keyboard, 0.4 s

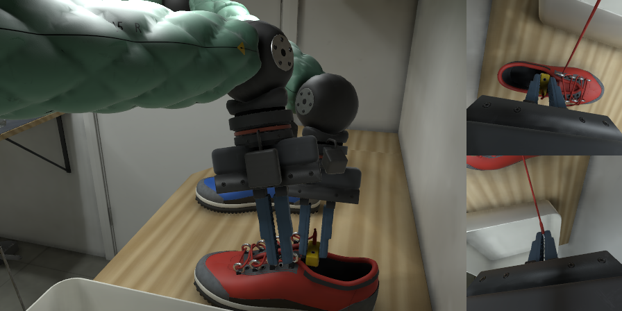R 47 269 371, 13 92 -36, 97 -19 -14, 4. L 113 354 498, -9 94 -33, -96 0 26, 18. Base. Camera 467, 0 38 92, 100 1 0

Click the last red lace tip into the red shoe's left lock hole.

R> d2 r33 w16 i7 q3 l11 x4 L> s1 z12
